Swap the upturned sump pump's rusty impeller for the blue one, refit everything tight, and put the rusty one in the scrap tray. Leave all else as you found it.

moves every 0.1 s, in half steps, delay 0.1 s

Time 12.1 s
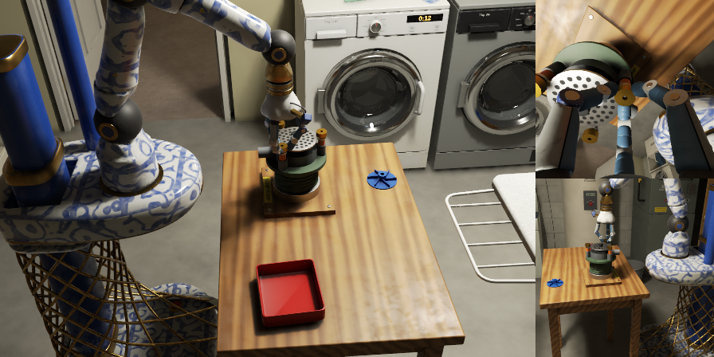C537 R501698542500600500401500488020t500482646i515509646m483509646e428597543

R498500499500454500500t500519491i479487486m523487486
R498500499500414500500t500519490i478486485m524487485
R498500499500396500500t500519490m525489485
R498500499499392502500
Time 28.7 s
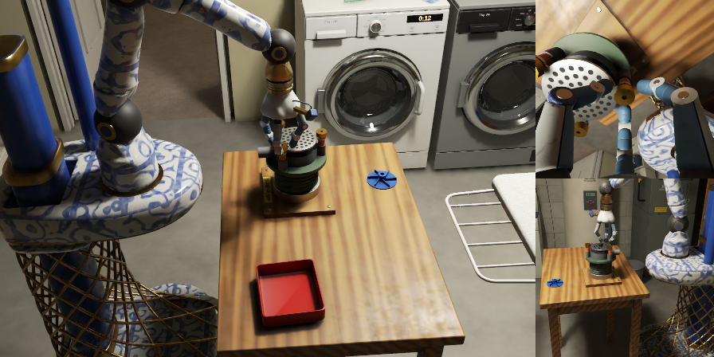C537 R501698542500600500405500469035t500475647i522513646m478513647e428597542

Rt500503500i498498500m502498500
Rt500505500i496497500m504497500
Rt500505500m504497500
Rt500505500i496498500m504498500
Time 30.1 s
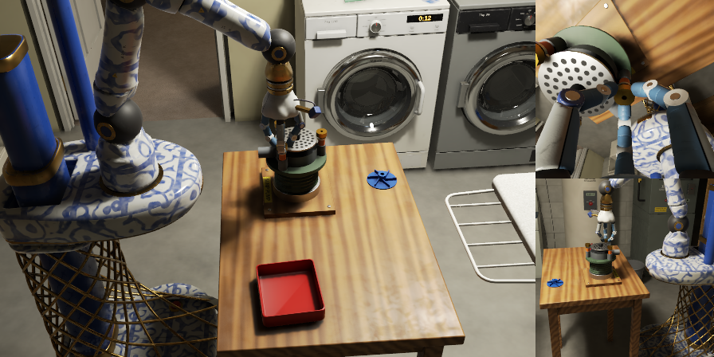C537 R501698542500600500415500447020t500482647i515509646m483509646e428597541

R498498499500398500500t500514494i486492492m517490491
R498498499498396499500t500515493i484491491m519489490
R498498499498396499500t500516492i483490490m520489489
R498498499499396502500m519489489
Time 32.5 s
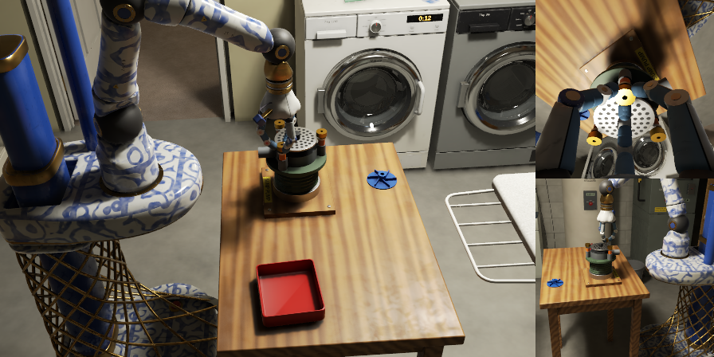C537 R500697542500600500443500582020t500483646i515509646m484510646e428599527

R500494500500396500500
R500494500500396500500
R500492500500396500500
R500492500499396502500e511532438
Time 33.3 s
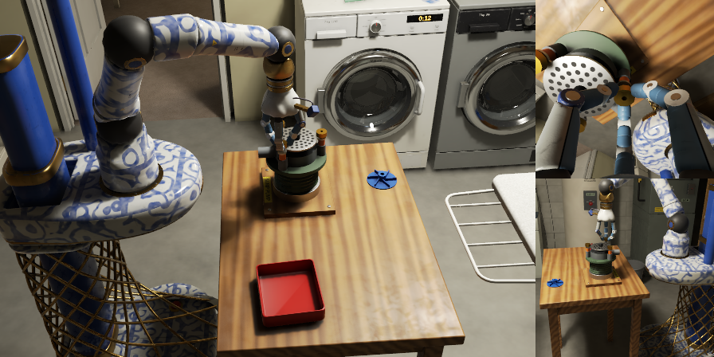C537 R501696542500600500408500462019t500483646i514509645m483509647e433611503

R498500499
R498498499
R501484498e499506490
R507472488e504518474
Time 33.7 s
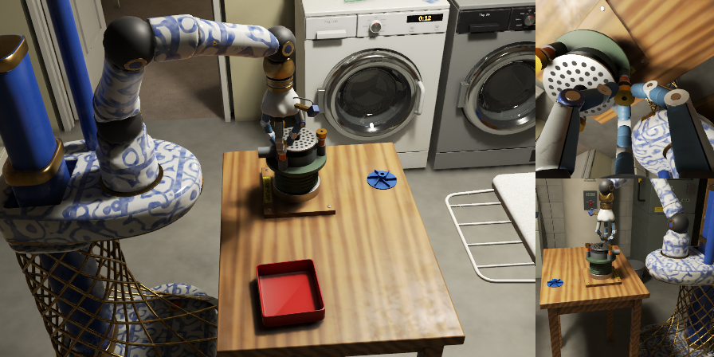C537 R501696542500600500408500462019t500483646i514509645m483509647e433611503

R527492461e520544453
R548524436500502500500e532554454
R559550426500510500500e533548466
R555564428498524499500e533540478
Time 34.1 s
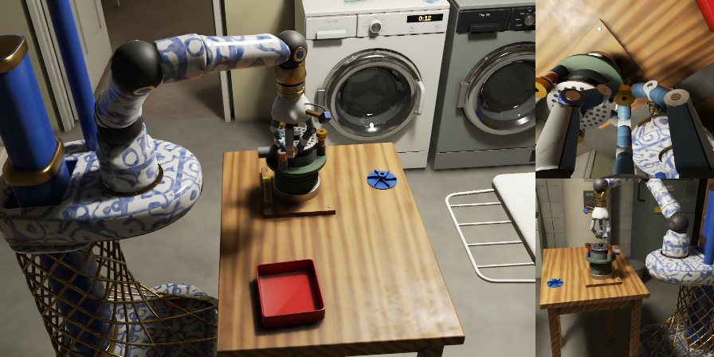C537 R508697532499600501407500463019t500483646i514509645m483509647e437619495

R541558446499558497500
R528546463499590497500
R519536474498606499500t499515493i485491492m520488488
R517532480500610500500
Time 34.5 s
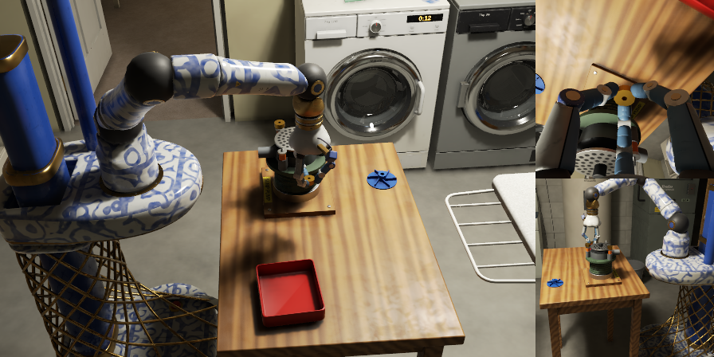C537 R516709521499600500401499513019t500483646i514509645m483509647e442624493

R513532482501610498500
R511532483499608497500
R511532486498608499500
R513534487500608500500
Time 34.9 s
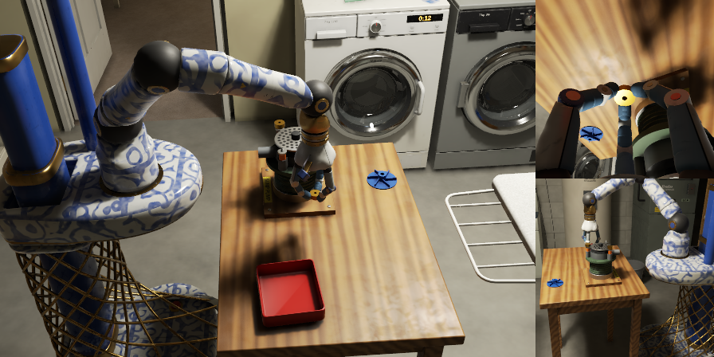C537 R519717517500600500443500582019t500483646i515509645m483510647e446622499

R510536488501608498500
R507536488501608498500
R506536490500608500500
R507538493500608500500
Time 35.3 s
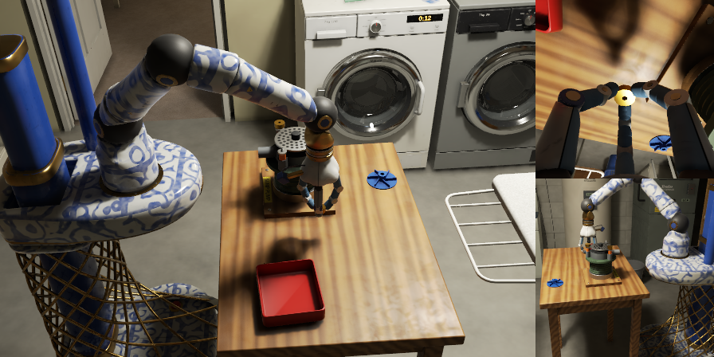C537 R521725514500600500523500597019t500483646i515509645m483510647e450621504

R506538494501604498500t499514493i484492492m521487488e523506517
R503540495501594498500e520510513
R503544495500574500500e523514512
R504546498500552500500
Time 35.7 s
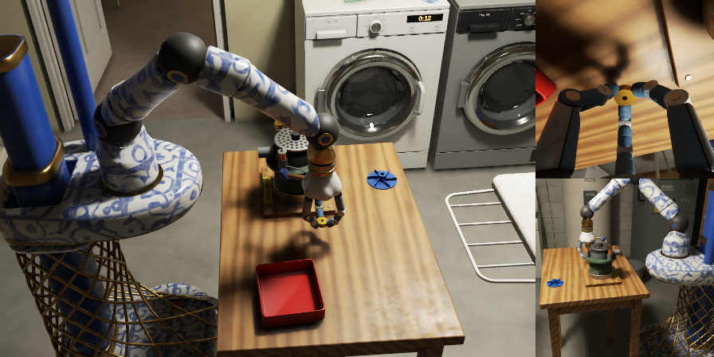C537 R522734513500600500583500556019t500483646i515509646m484510647e456622508

R501538498500528500500
R498526499
R500512500
hold
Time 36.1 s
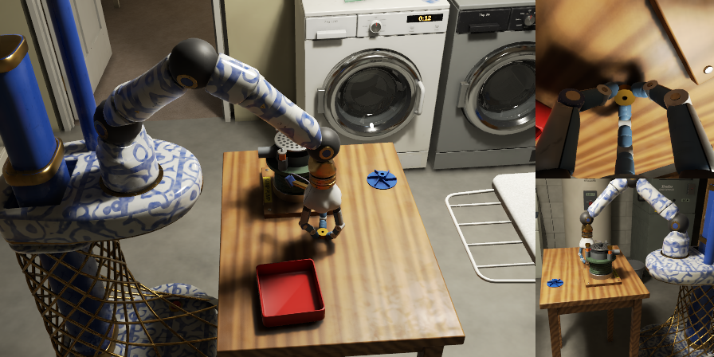C537 R522742512500600500592500540019t500483646i515509646m484510647e460626509

hold
Rt499511495i487494494m515490491
Rt500504498i496498498m506497497
Rt500499500i501500500m499500500
Rt500499500i501501500m499501500
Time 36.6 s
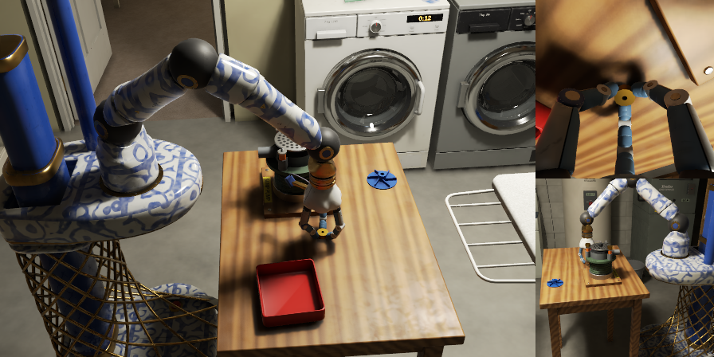C537 R522742512500600500592500540021t500482647i515509646m483510647e460626509

Rt500498500i501501500m499501500
Rt500498500i502501500m498501500
Rt500494500i505503500m496502500
R500496500t500490500i509505500m492504500
R499480502
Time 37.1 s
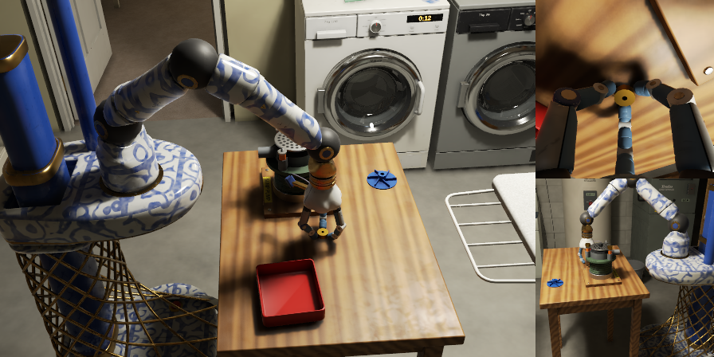C537 R522742512500600500592500540030t500477647i519512646m480512647e460626509

R499460502500504500500m496502500
R499434502500526500500
R500416504500554500500
R500418512500580500500
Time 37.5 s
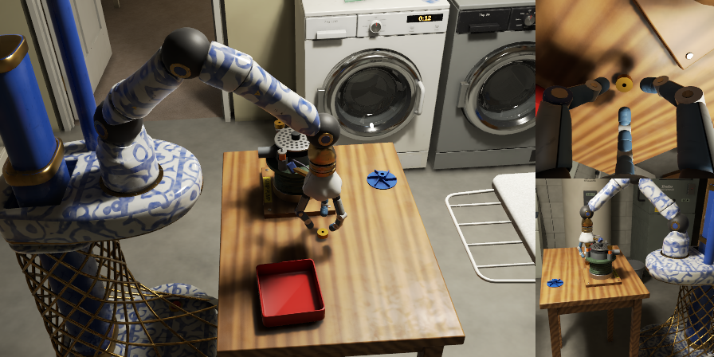C537 R522730513500600500596500527043t500470647i526515646m474515647e457621511

R501428517502598501500
R501436522502604501500
R501440524502606501500e484474540
R501444529500606500500e486478536
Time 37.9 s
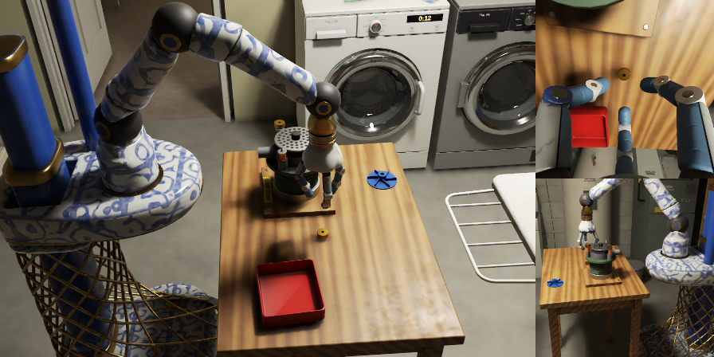C537 R523715517500600500589500455044t500470647i526515646m474515647e452612521

R500448533500606500500
R501450539502606501500
R503454544502606501500
R503460547500606500500
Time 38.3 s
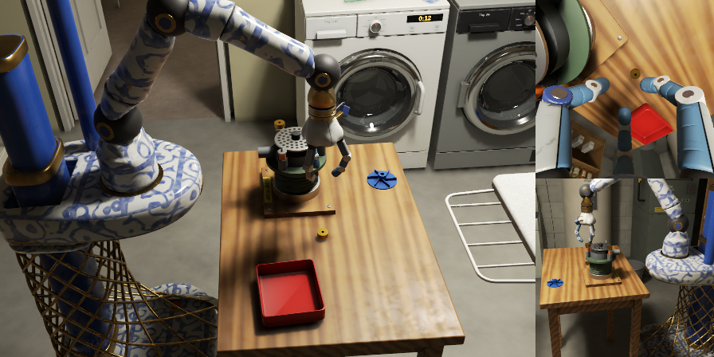C537 R523703525500600500528500404044t500470647i526515646m474515647e449608530

R501462550500606500500
R502466553502606501500
R504472557502606501500
R505478560500604500500
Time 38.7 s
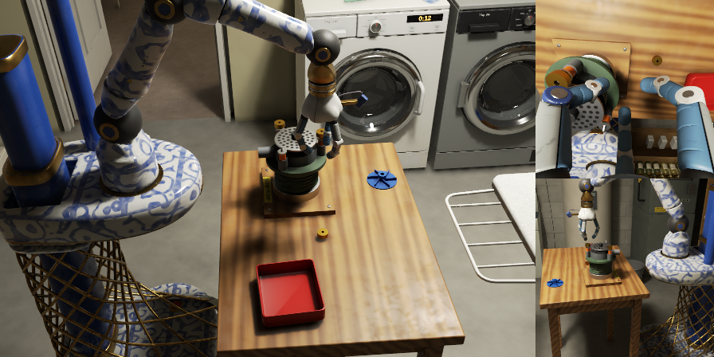C537 R524695536500600500450500413044t500470647i526515646m474515647e447605539

R502480560500598500500
R503484563500580500500
R503488563500562500500
R503494552502536501500e504502512
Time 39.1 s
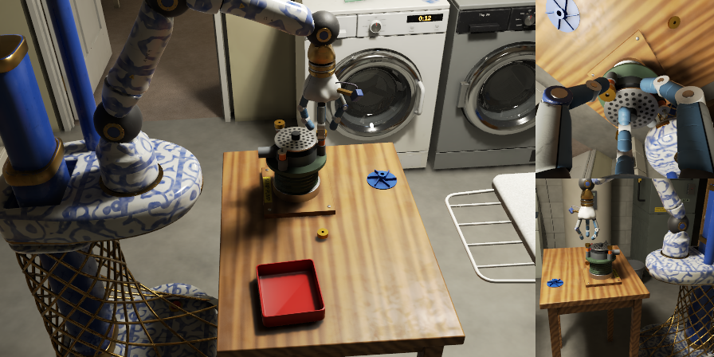C537 R525691550500600500407500463044t500470647i526515646m474515647e446604547

R502496534502516501500
R502498515
hold
hold
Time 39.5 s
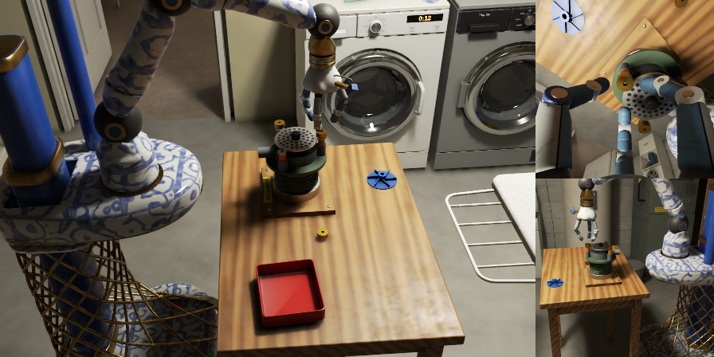C537 R525690557500600500403500475044t500470647i526515646m474515647e447605549

hold
R499512497t500505500i497498501m505497500
R500524496
R502528497t500505500i496498500m505497500
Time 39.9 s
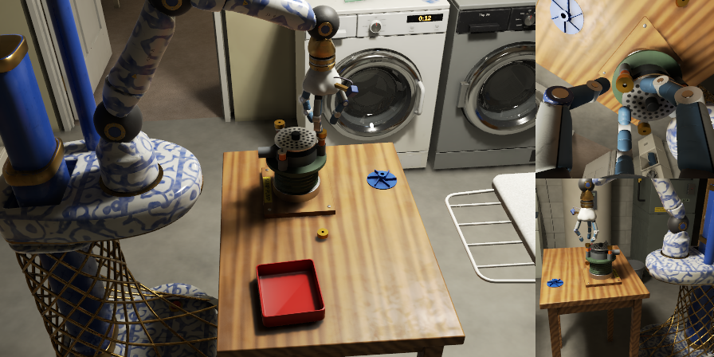C537 R525692556500600500403500475040t500472647i525515647m476514647e447605549

R501530498t500505500i495497500m505497500
R500524500t500505500i495497500m505497500
R500514500t500505500i495497500m505497500
R500506500t500505500i495497500m501499500
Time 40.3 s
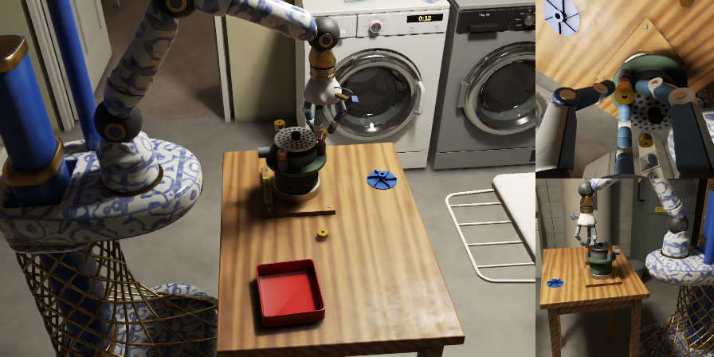C537 R525698556500600500403500475028t500479647i520512647m481511647e449606549

Rt500505500i495497500
Rt500500499i495497500
Rt500502499i498499499m504498498
Rt500509496i490494494m513493494
Rt500515493i484490489m520489489
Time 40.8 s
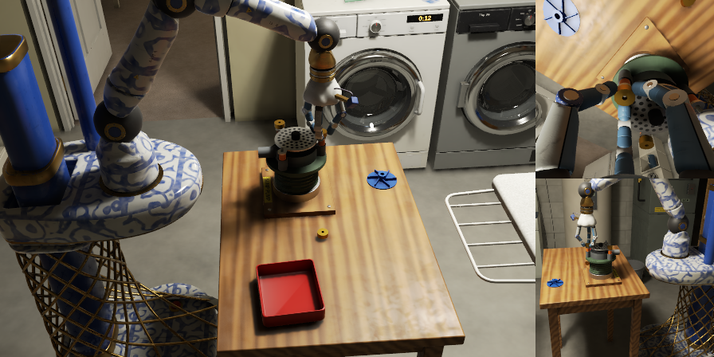C537 R525698556500600500403500475022t500482646i516509647m482510647e449606549

Rt500515493i483490489
Ri483490490m519489489
Rm520490489
Rt500515493i482489490
Ri482489489m521490489
R498498499500492500500
R498498499500454500500t500516492i481488488m521489488
R498498499498414499500t500517492i480487487m523489487
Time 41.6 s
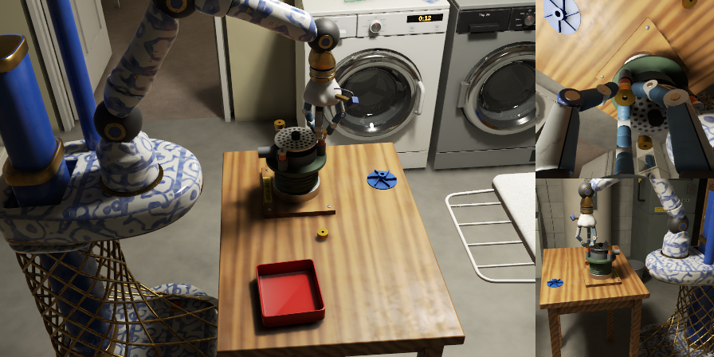C537 R525699556500600500405500468020t500483646i515509646m483509646e449606549

R499498497498398499500t500519490i477486485m525488485
R499498497500394500500
R499498497500392500500
R499498497500392500500e503502476
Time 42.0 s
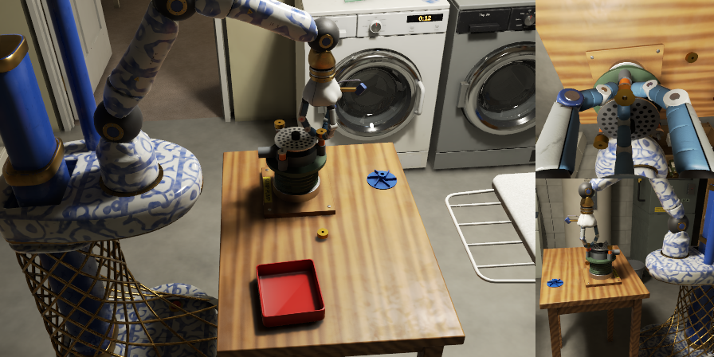C537 R525699556500600500455500411019t500483646i515509646m483508646e449606547

R499498497500392500500
R499498497500394500500
R499498497498394499500
R501498498498394499500
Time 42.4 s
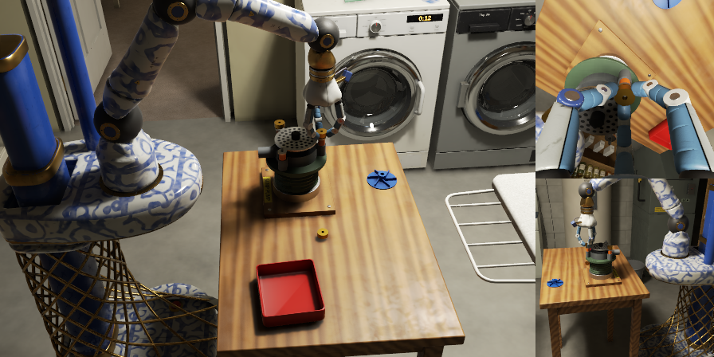C537 R525699556500600500534500406019t500483646i515508646m484508646e450607542

R502498497500394500500e504506474
R502496497500392500500
R502496497500392500500
R501498498500392500500
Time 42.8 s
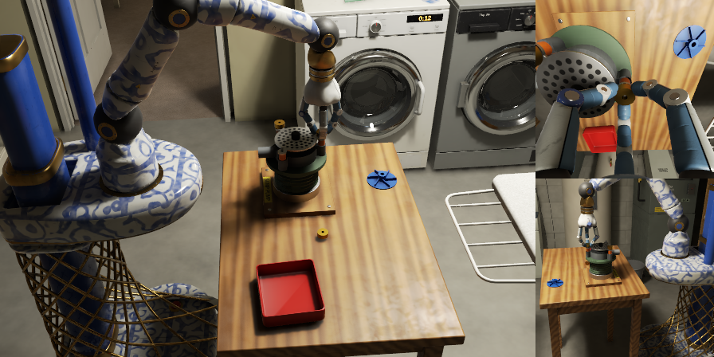C537 R525699556500600500592500461019t500483646i516508646m484508646e451608538

R501498498498394499500
R501496498498394499500e505508473
R502496497500392500500
R502496497500392500500
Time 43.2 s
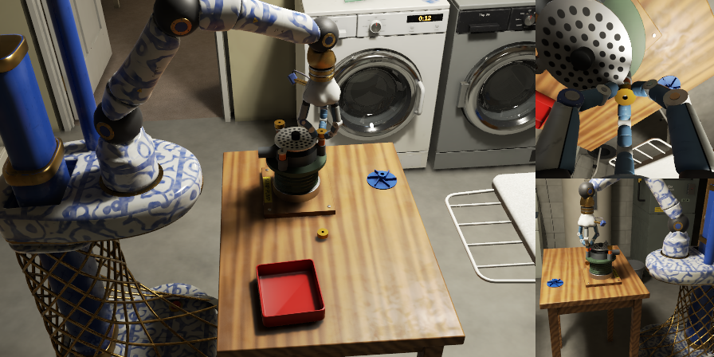C537 R525699556500600500591500541019t500483646i516508646m484509646e452609533

R501496498498394499500
R501496498500394500500m522488486
R501496498500394500500
R501496498500394500500e509516468
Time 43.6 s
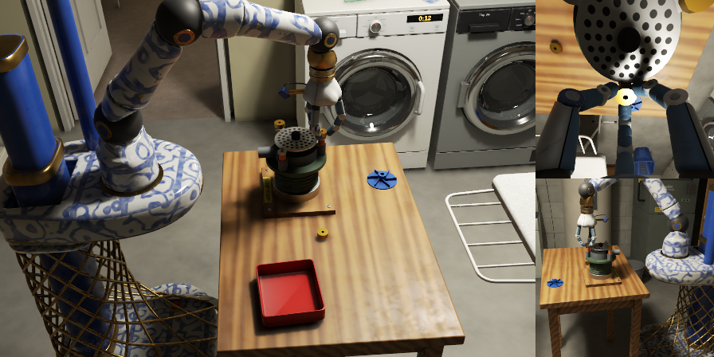C537 R525699556500600500533500594019t500483646i516509647m485509646e453611527

R501496498498394499500
R501496498498392499500
R500496500500392500500
R501496498500394500500i476485483e510524469
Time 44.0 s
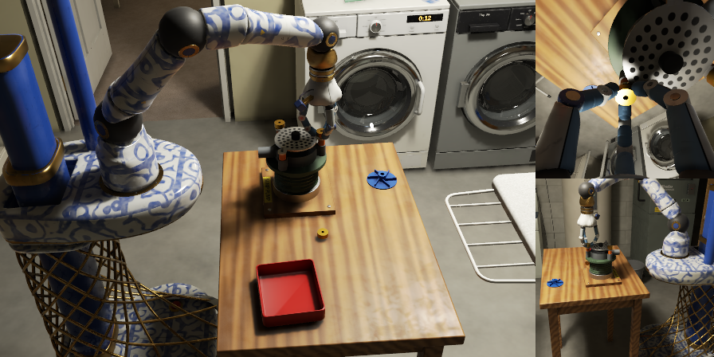C537 R525699556500600500453500588019t500484646i516509647m484509646e455615521

R501496498500394500500
R499496497498392499500
R499494497498394499500
R499494497500394500500i477485484m525487485e514528471
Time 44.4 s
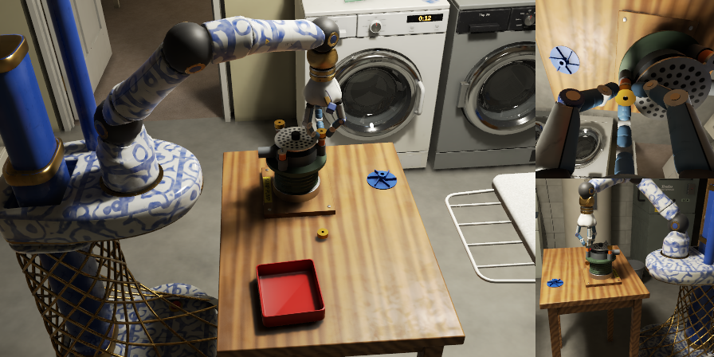C537 R525699556500600500404500526019t500484646i515510646m483509647e457620514

R499494497500394500500
R499494497498400499500
R499494497498438499500
hold
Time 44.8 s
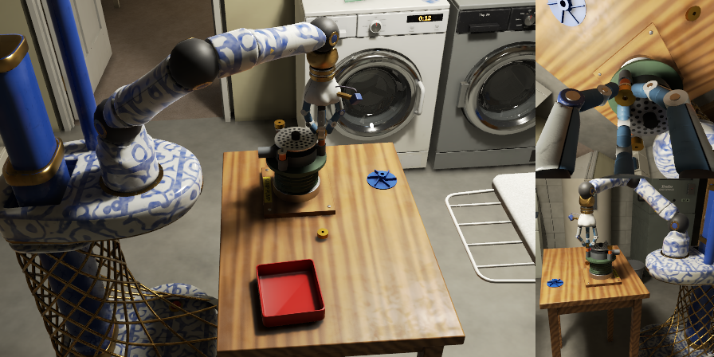C537 R525699557500600500413500452019t500483646i514510646m482508647e460626508

R499494497500498500500
Ri478484484m526489484
R498498499500500500500
hold
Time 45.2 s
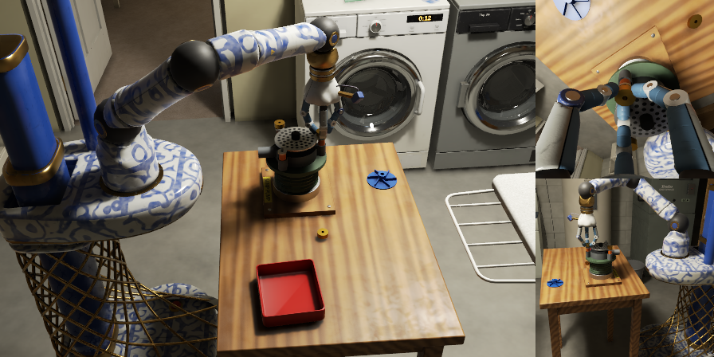C537 R525699557500600500413500450019t500483646i515509646m483509647e460627508

R499498497
hold
R498500499500500500500
hold
Rm525489485
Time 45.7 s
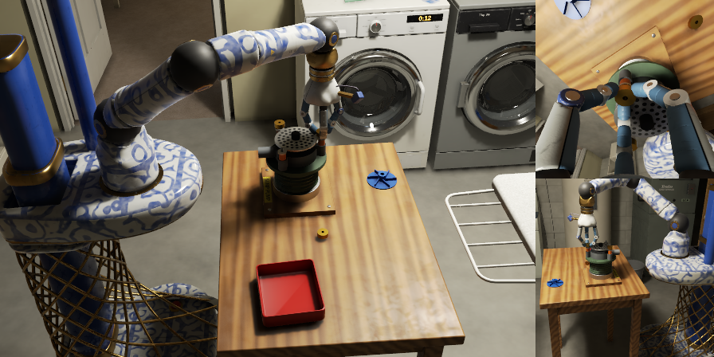C537 R525699557500600500414500449019t500483646i515509646m483509646e460627508

hold
R500500500500500500500
hold
hold
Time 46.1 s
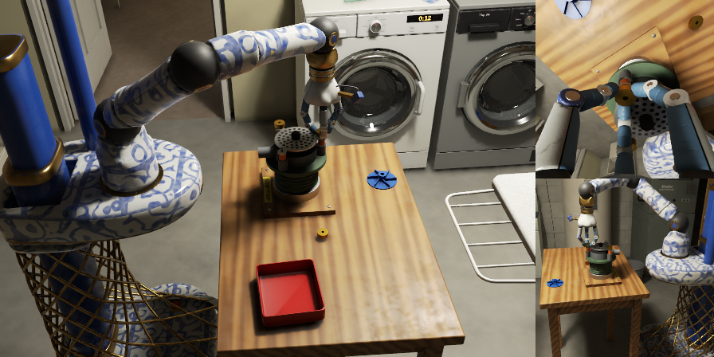C537 R525699557500600500414500449019t500483646i515509646m484509646e460627508

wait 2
R499496497500504500500t500510495i487491492m515494493
R500494496500508500500t500501500i498499500m502499500
R500494496500512500500t500499500i500501500m499500500
R500496496500518500500t500499500i501501500m499500500
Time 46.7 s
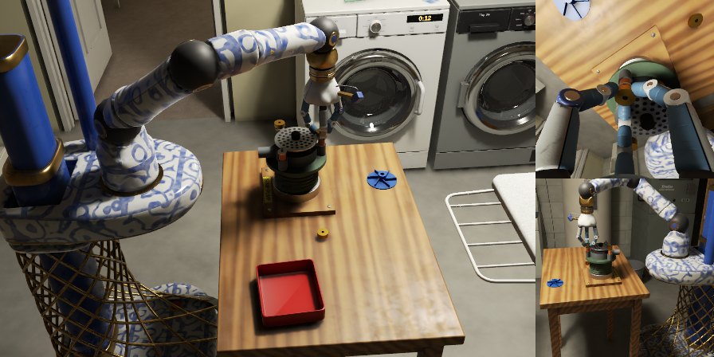C537 R525699557500600500413500452021t500482646i516509646m483510647e460626508

R499498497500540500500t500499499i502501499m499501499
R498498499500568500500t500499499i503501500m499501499
R499498502500588500500t500495499i505503500m497502499
R499500502500600500500t500495500m496502499
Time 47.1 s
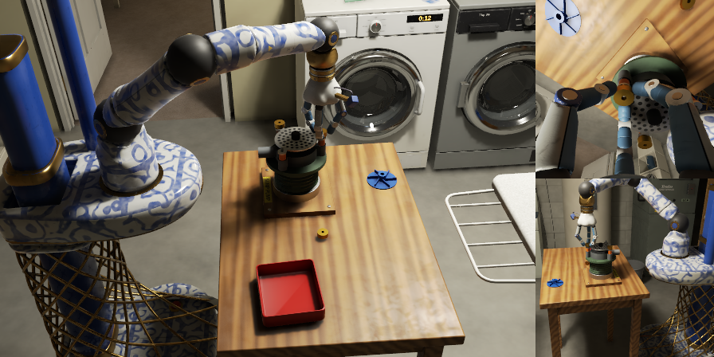C537 R525698556500600500401500490026t500480646i518510646m480511647e458622512

R500500500500606500500i503502500m498501500e491478525
R500498500502608501500
R500500500502608501500
R500500500500608500500
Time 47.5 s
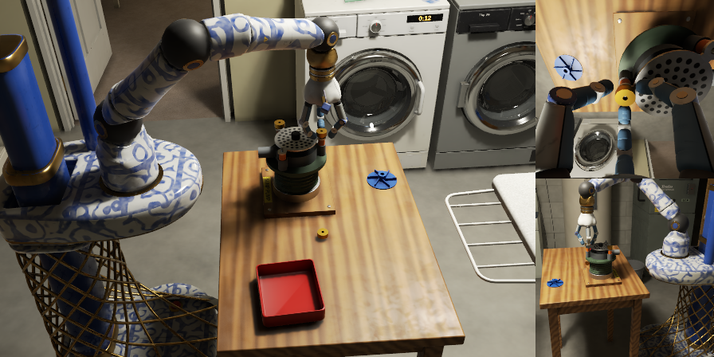C537 R525698556500600500418500557034t500475646i521512646m477513647e456618516

R499498502500606500500
R499498502500608500500
R500500500500608500500e494486525
R500500500500608500500
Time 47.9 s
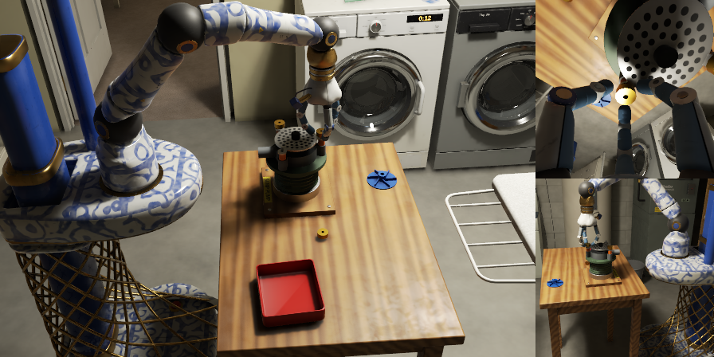C537 R525698556500600500486500599034t500475646i522513646m478513647e454613524

R500500500502606501500
R500500500501606498500
R500500500501608498500
R500498500502608501500
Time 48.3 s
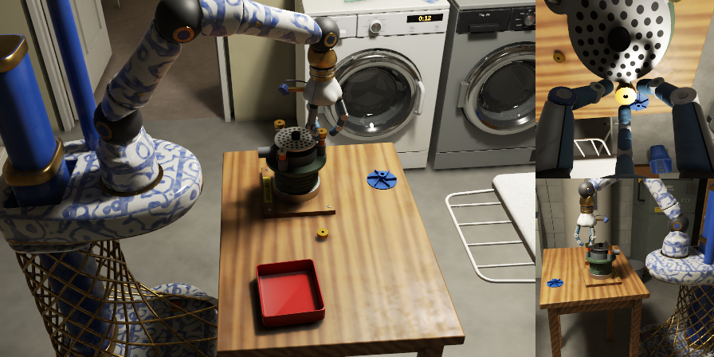C537 R525698556500600500563500578034t500475646i522513646m478513647e452610529

R500500500502606501500
R500500500500606500500e495494518
R500500500500606500500
R500500500500608500500
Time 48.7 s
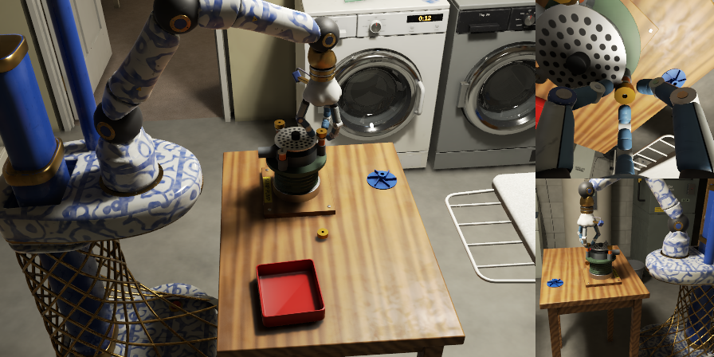C537 R525698556500600500600500507034t500475646i522513646m478513647e451608535

R500498500500608500500
R498498499500608500500
R500500500500608500500
R500500500500608500500
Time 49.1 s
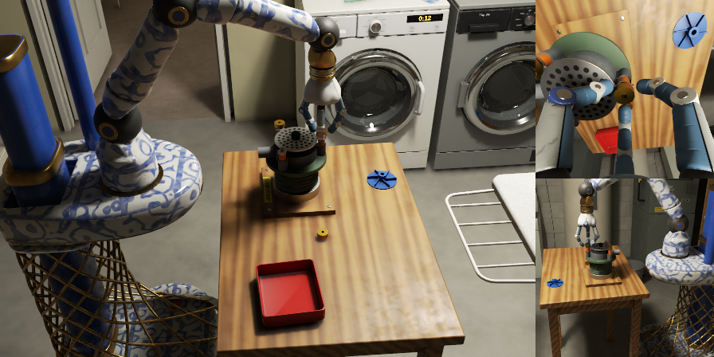C537 R525698556500600500572500431034t500475646i522513646m478513647e450607540

R500500500500606500500e497496512
R500500500501606498500
R500500500501608498500
R500500500500608500500
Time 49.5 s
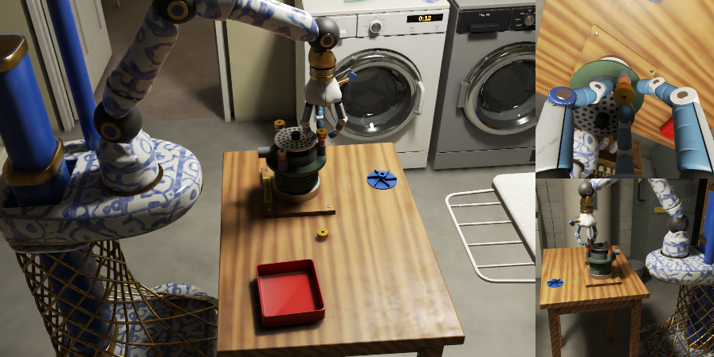C537 R525698556500600500499500400034t500475646i522513646m478513647e450606543

R500500500502606501500
R498500499502606501500
R497498501500608500500
R499498502499600502500
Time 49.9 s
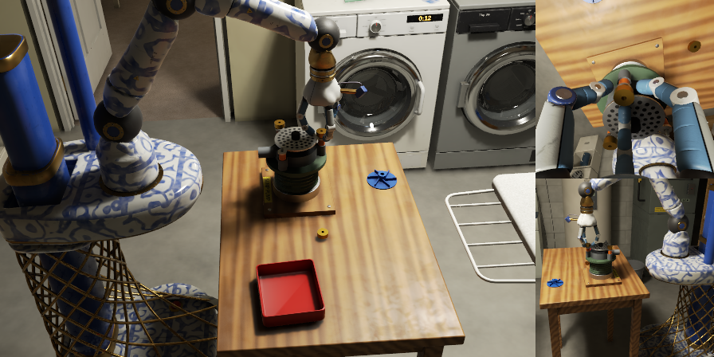C537 R525698556500600501426500433034t500475646i522513646m478513647e449606548

R500500500500560500500
R501500498500520500500
R500500500
hold
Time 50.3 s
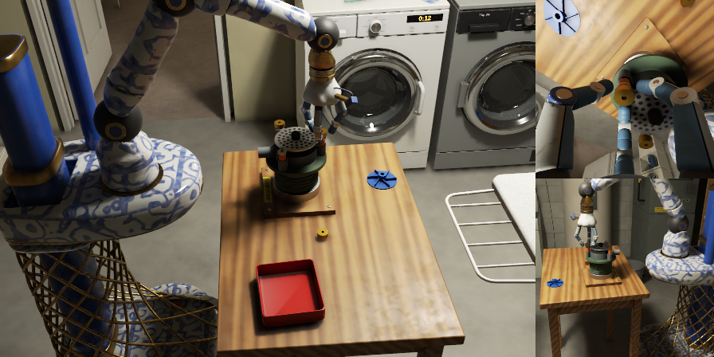C537 R525698556500600500403500475034t500475646i522513646m478513647e449606550

Rt500502500i498499500m503499500
Rt500504500i496498500m505497500
hold
Rt500504500i496498500m505497500
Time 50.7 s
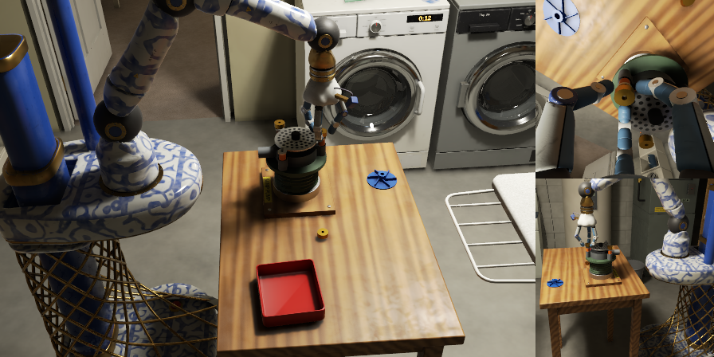C537 R525698556500600500403500475031t500477646i520512646m480512647e449606550

Rt500504501i496497500m505497500
Rt500504500i496497500m501500499
Rt500499500i496497500m500500499
Rt500505497i493496497m509495496
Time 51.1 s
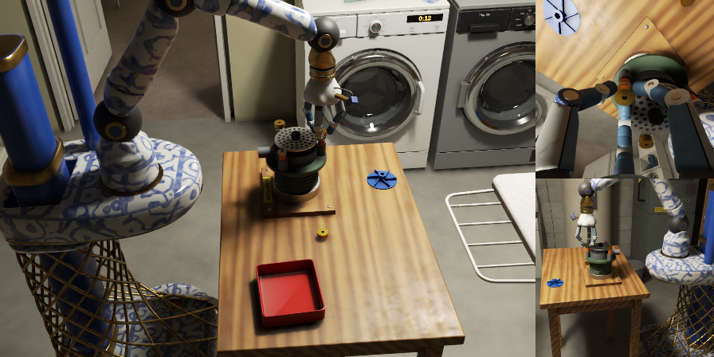C537 R525698556500600500403500475023t500480647i516509647m482510647e449606550

Rt500510495i488493493m515491493
Rt500512495i487493492m516491492
R500498500500492500500
R500498500500456500500t500510496e500500486
R500498500500416500500
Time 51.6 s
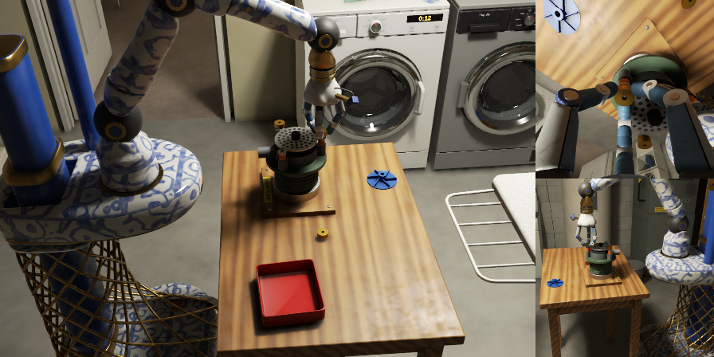C537 R525698556500600500405500468020t500482646i515508646m484509647e449606550

R500498500498396499500t500511495i487493493m516491492
R500498500498392499500t500512495i485492492m518490491
R498498499500394500500t500514493i483492490m519489489
R498498499500392500500i482491490m520488489
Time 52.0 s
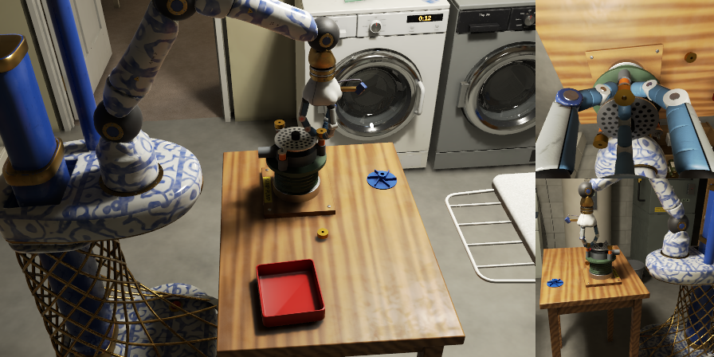C537 R525698556500600500464500407020t500482646i515508646m484509647e450606546

R498498499500392500500
R498498499500394500500e502504475
R499498497500394500500
R499496497500392500500
